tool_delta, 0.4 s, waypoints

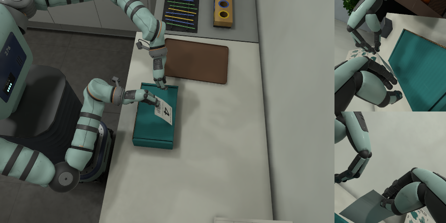R -19 757 383, 74 67 -9, 66 -74 -13, 0, tips 13 33 104, 18 41 105, 3 44 104. L 12 789 482, 33 94 -10, 8 8 99, 13, tips 13 -26 104, 17 -52 105, 3 -52 106. Base. Camera 941, 3 91 42, 100 -3 0

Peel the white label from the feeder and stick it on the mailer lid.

R501478513498497511500t503510496i499493497m500497498 L500500500500500500501t500500500i500500500m500499499 B500500500
